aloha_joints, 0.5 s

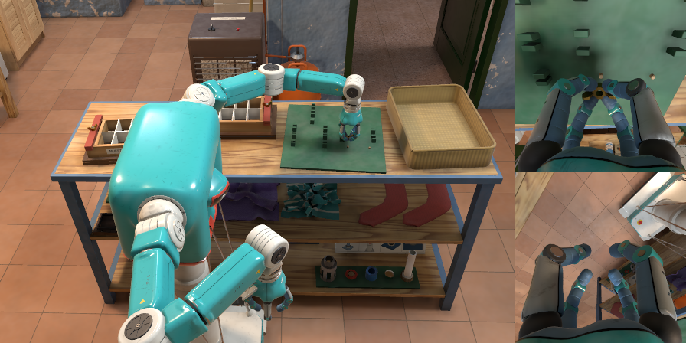R joints 22 97 1 129 109 -100 -43, 298 -402 212, 0 0 -100, 0 100 0, 34, tips 0 -24 123, 24 0 123, 0 24 123, -24 0 123. L joints 64 59 -55 61 -98 89 55, 560 452 61, -1 0 -100, 75 66 0, 11, tips 0 12 122, 14 0 123, 0 -12 122, -11 0 122. Torso joints 417. Base. Camera 347 -1107 1240, -6 75 -65, 100 5 -4
[1.119, 1.034, -0.966, 1.071, -1.715, 1.560, 0.958, 0.09, 0.000, 0.012, 0.122, 0.014, 0.000, 0.123, 0.000, -0.012, 0.122, -0.011, 0.000, 0.122, 0.385, 1.688, 0.013, 2.260, 1.896, -1.753, -0.754, 0.27, 0.000, -0.024, 0.123, 0.024, 0.000, 0.123, 0.000, 0.024, 0.123, -0.024, 0.000, 0.123, 0.417, 0.000, 0.000, 0.000]

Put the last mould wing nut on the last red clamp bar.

[1.134, 1.222, -0.898, 1.219, -1.639, 1.679, 1.429, 0.00, 0.000, 0.002, 0.117, -0.003, 0.000, 0.114, 0.000, 0.003, 0.114, 0.002, 0.000, 0.114, 0.385, 1.688, 0.013, 2.260, 1.896, -1.753, -0.754, 0.27, 0.000, -0.024, 0.123, 0.024, 0.000, 0.123, 0.000, 0.024, 0.123, -0.025, 0.000, 0.123, 0.417, 0.000, 0.000, 0.000]
